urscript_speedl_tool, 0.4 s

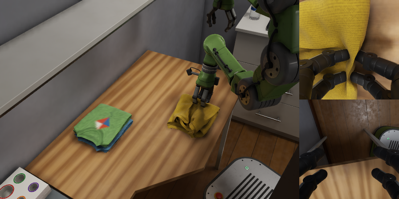R 320 621 1194, 0 100 0, 77 0 -64, 69, tips 18 -43 146, 18 42 147, -18 42 147, -18 -43 147. L 186 782 813, -16 95 -25, 50 30 81, 0, tips 18 10 141, 18 -6 140, -18 -8 141, -18 9 141. Base. Camera 802, -3 68 73, 100 4 0

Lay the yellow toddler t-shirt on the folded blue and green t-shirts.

speedl(in_tool([0.000, 0.000, 0.000, 0.00, 0.00, 0.00]), a=5) # right
rq_move(115) # right
set_thumb([0.000, 0.000, 0.000]) # right
set_index([0.000, 0.000, 0.000]) # right
set_middle([0.000, 0.000, 0.000]) # right
set_ring([0.000, 0.000, 0.000]) # right
speedl(in_tool([0.000, -0.009, 0.005, 0.15, 0.00, 0.00]), a=5) # left
rq_move(229) # left
set_thumb([0.000, 0.041, 0.022]) # left
set_index([0.000, -0.062, 0.032]) # left
set_middle([0.000, -0.064, 0.034]) # left
set_ring([0.000, 0.063, 0.033]) # left
set_base([0.000, 0.000, 0.000])
